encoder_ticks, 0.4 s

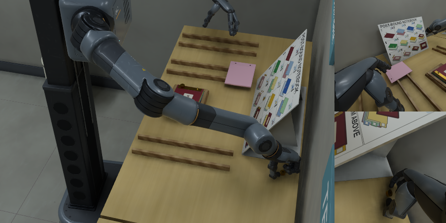R joints 62 52 -88 65 82 -21 -6, 716 -295 2, 11 -15 -98, 82 57 0, 17, tips 18 23 108, 26 69 109, 6 44 75, -13 40 67. L joints -23 74 12 128 93 -51 14, 436 299 158, -17 -45 -88, -96 27 5, 96, tips 17 12 122, 29 -105 124, 6 -107 125, -18 -107 121. Torso joints 733. Base. Camera 552 -1443 1288, -14 73 -67, 98 17 -2
2749,2637,1048,2791,2987,1809,1984,17,18,23,108,26,69,109,6,44,75,-13,40,67,1783,2894,2187,3503,3110,1466,2208,96,17,12,122,29,-105,124,6,-107,125,-18,-107,121,733,0,0,2048

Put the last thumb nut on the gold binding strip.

2749,2637,1047,2791,2986,1809,1984,8,18,28,107,26,61,109,6,44,74,-13,40,67,1783,2894,2187,3503,3110,1466,2208,96,17,13,122,29,-105,124,6,-107,124,-18,-106,121,733,0,0,2048
